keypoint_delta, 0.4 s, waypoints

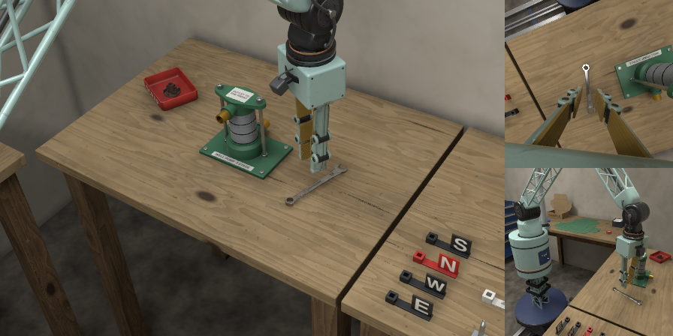R 51 907 1055, -1 100 0, -43 0 90, 35. Camera 997, -5 66 75, 100 8 0

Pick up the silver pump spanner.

R501528498517501502486501498
